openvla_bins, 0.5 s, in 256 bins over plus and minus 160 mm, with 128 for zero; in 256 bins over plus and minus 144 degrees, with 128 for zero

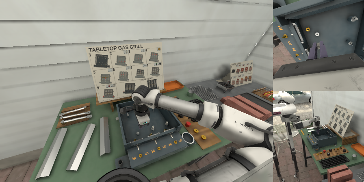R 22 192 513, 1 79 62, -31 -59 75, 10. Base. Head -19 38. Camera 1441, 0 -79 -62

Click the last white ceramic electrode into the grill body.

121 150 139 128 128 128 1 128 128 128 128 128
